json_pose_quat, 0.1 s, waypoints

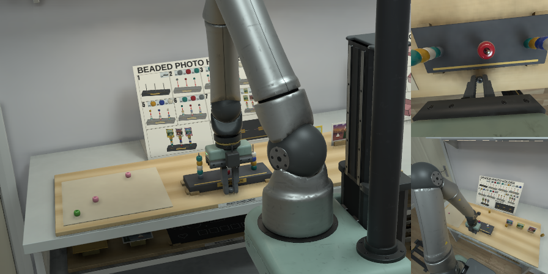R 104 -309 26, 0 0 -100, -100 -3 0, 15. Base. Camera 416 990 682, -18 -92 -36, -97 22 -6
{"arm": {"position": [0.104, -0.309, 0.026], "rotation": [0.000, 0.718, -0.696, -0.001], "gripper": 0.015}, "base": [0.000, 0.000, 0.000]}

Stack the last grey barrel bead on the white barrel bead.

{"arm": {"position": [0.097, -0.316, 0.055], "rotation": [0.000, 0.719, -0.695, 0.002], "gripper": 0.011}}
